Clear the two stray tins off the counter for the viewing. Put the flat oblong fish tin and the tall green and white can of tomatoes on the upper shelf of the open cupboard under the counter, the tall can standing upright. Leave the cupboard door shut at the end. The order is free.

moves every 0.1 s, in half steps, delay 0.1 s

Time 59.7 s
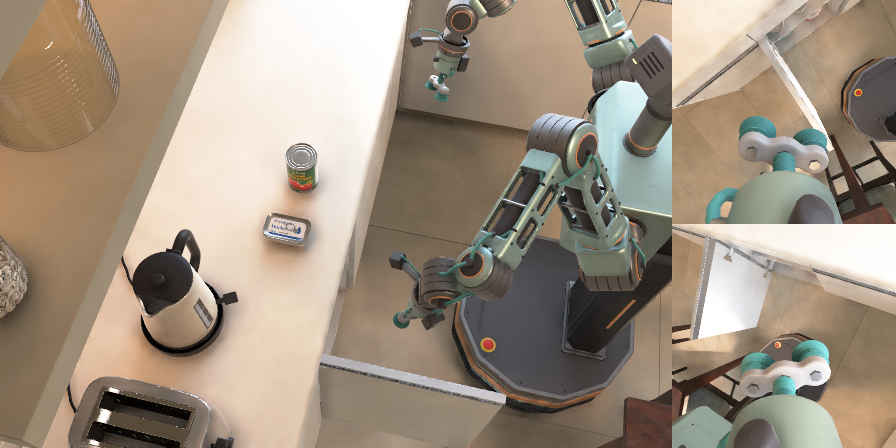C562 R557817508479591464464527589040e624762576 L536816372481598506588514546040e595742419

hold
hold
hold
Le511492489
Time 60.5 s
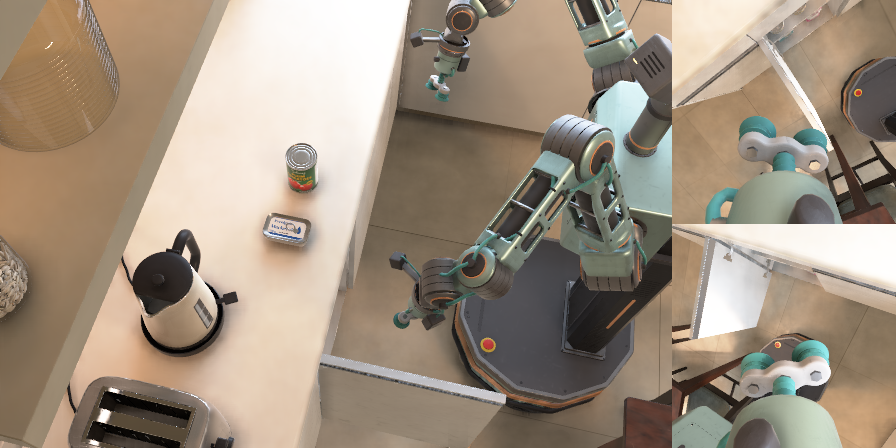C562 R557817508479591464464527589040e624762576 L536816372481598506588514546040e601737413

R494506497503488508500 L491502507494512499500
R489512495504478515500 L484504514488524499500
R485516492508470521500 L478506520484536498500
R481518490511460527500 L471508525482546500500
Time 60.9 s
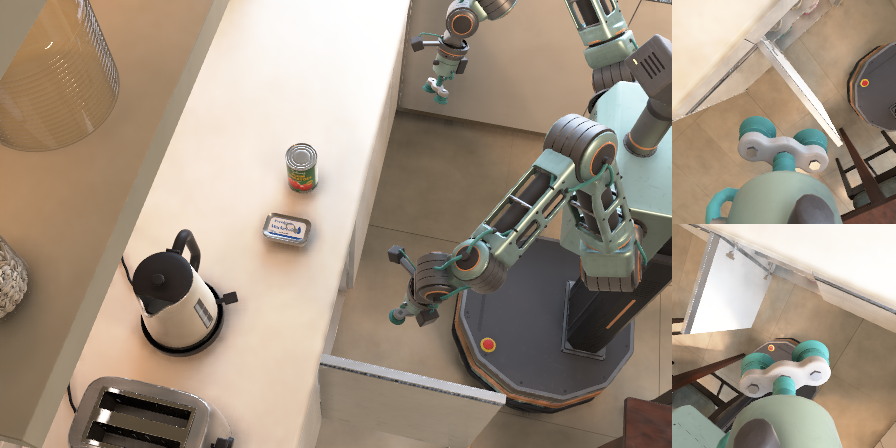C562 R555819507475590464448519583040e624763576 L533817375483599502594516529040e599739417

R478520485512452534500 L467508526478554499500e484516534
R476524485512450536500 L465510528476558499500
R474526485514452536500 L464510530476558499500
R472526485514454538500 L464510534478558499500
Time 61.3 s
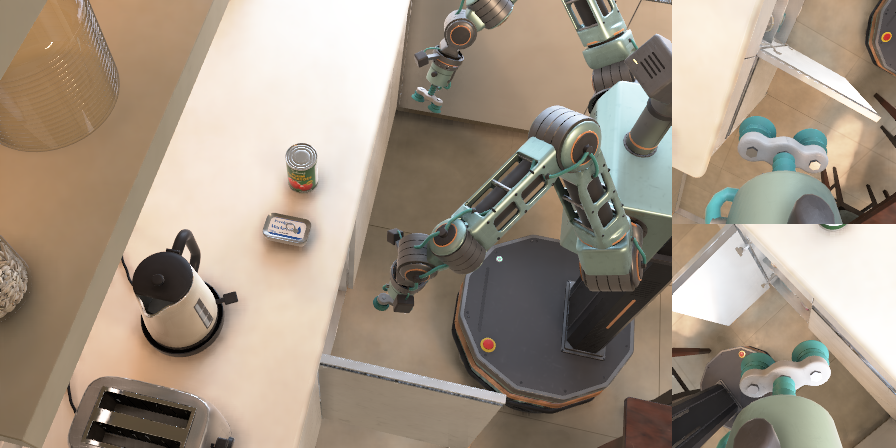C562 R550824504466586462420495560040e621764575 L525819381483598492598516485040e595744425

R472526485516454540500 L464512532478558499500e488520533
R470526482517454542500 L464512532480558500500e498508516
R466526480517456542500 L464510532480560500500e503500506
R462526480517460544500 L464512532480560502500e501502506
